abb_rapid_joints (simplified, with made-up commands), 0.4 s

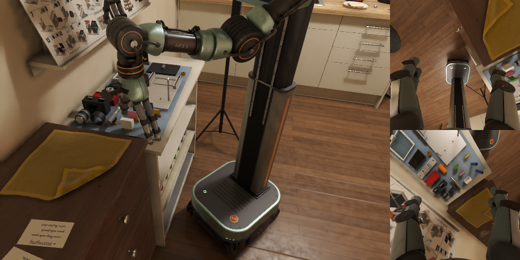R joints -30 135 117 118 -43 -61, 426 -380 427, 0 1 -100, 1 100 1, 126, tips 0 -75 146, 12 74 147, -12 74 147. L joints 45 -18 60 -13 -106 100, 616 77 332, 0 0 -100, 0 -100 0, 126, tips 0 75 145, 12 -74 147, -12 -74 147. Torso joints 933. Base. Camera 886 612 789, -51 -58 -63, -76 65 2
T_ROB_R: MoveAbsJ [-30.3,135.4,117.3,117.8,-42.9,-61.4], v10, fine, tool0;
T_ROB_R: g_MoveTo 126.1;
T_ROB_R: Set_thumb [0.0,-74.9,145.6];
T_ROB_R: Set_index [11.5,73.6,146.7];
T_ROB_R: Set_middle [-11.5,73.6,146.7];
T_ROB_L: MoveAbsJ [45.2,-18.4,59.8,-13.4,-106.0,99.5], v10, fine, tool0;
T_ROB_L: g_MoveTo 126.1;
T_ROB_L: Set_thumb [0.0,75.1,145.4];
T_ROB_L: Set_index [11.5,-74.1,146.5];
T_ROB_L: Set_middle [-11.5,-74.1,146.5];
Set_torso [932.7];
Set_base [0.0,0.0,0.0];

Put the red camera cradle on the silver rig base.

T_ROB_R: MoveAbsJ [-30.8,125.8,118.3,107.0,-45.9,-55.8], v150, fine, tool0;
T_ROB_L: MoveAbsJ [45.2,-18.5,59.9,-13.5,-106.1,99.5], v10, fine, tool0;
